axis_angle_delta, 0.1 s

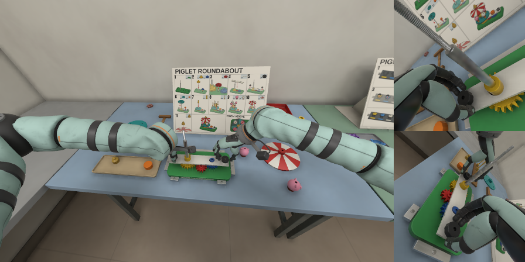R 549 -5 56, 0 -1 -100, 15 99 -1, 29, tips 11 18 104, 20 60 105, 5 60 106. L 532 184 56, -1 -1 -100, -93 -37 1, 28, tips 13 -19 104, 20 -60 105, 5 -60 104. Base. Head 11 26. Camera 229 18 469, 73 17 -67, 18 -98 -5

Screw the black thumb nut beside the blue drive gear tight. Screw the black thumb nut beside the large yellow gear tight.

right position: -0.1 0.0 0.0; rotation: 0.07 0.02 1.00 11.2; gripper: 2.9; thumb: 0.1 0.0 0.0; index: 0.0 0.1 0.0; middle: 0.1 0.1 0.0
left position: 0.1 0.0 0.1; rotation: 0.10 -0.02 0.99 11.0; gripper: 2.9; thumb: 0.0 0.1 0.0; index: 0.0 0.0 0.0; middle: 0.0 0.0 0.0
base: 0.0 0.0 0.0
